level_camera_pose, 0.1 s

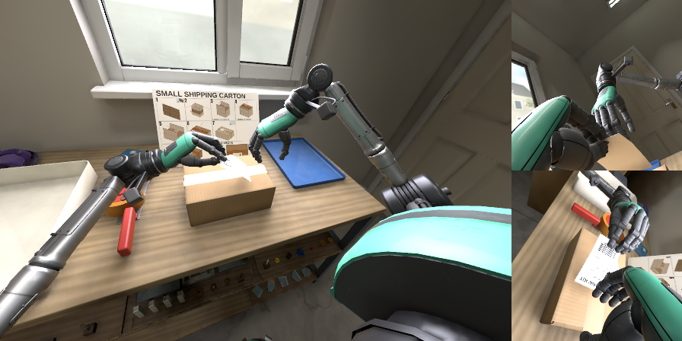R 74 268 407, 14 99 8, -99 14 -8, 49, tips 14 15 124, 21 79 125, 4 79 125, -13 80 122, -28 82 109. L -62 261 374, 87 39 31, -34 92 -19, 0, tips 16 -40 124, 25 -48 125, 5 -52 125, -12 -46 120, -27 -49 109. Base. Head -36 29. Camera 466, 7 62 78, 99 -11 0
R518567352514599508401514492049t500500500i500500500m500500500r500500500l500500500 L484565343587539531466592481000t500500500i500500500m500500500r500500500l500500500 B500500500 E500500

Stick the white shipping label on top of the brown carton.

R515571350514599508401514492050 L484572343586538534470591473000t506483494i495513493m500506497l500499500
